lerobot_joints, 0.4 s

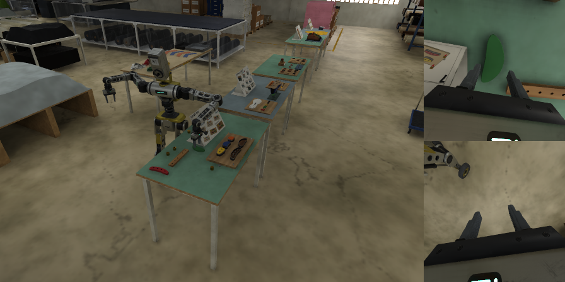R joints 87 133 -81 114 -85 95 112, 130 -561 224, 1 0 -100, 76 -65 1, 60. L joints 83 89 -107 112 -100 67 103, 322 425 58, 0 0 -100, 97 -22 0, 59. Torso joints 486. Base. Camera 2057 1152 1313, -79 -27 -54, -33 94 1
{"right_j1.pos": 86.6, "right_j2.pos": 132.9, "right_j3.pos": -80.6, "right_j4.pos": 114.5, "right_j5.pos": -84.9, "right_j6.pos": 95.0, "right_j7.pos": 112.3, "right_grip.pos": 54, "left_j1.pos": 82.6, "left_j2.pos": 88.9, "left_j3.pos": -107.3, "left_j4.pos": 112.2, "left_j5.pos": -100.2, "left_j6.pos": 67.3, "left_j7.pos": 102.6, "left_grip.pos": 53, "t1.pos": 486.3, "forward.pos": 0.0, "left.pos": 0.0, "turn_left.pos": 0.0}

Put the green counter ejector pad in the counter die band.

{"right_j1.pos": 86.6, "right_j2.pos": 132.9, "right_j3.pos": -80.5, "right_j4.pos": 114.5, "right_j5.pos": -84.9, "right_j6.pos": 95.0, "right_j7.pos": 112.4, "right_grip.pos": 54, "left_j1.pos": 80.7, "left_j2.pos": 87.8, "left_j3.pos": -108.3, "left_j4.pos": 110.6, "left_j5.pos": -100.9, "left_j6.pos": 64.6, "left_j7.pos": 102.3, "left_grip.pos": 53, "t1.pos": 486.3, "forward.pos": -0.2, "left.pos": -0.1, "turn_left.pos": 0.0}
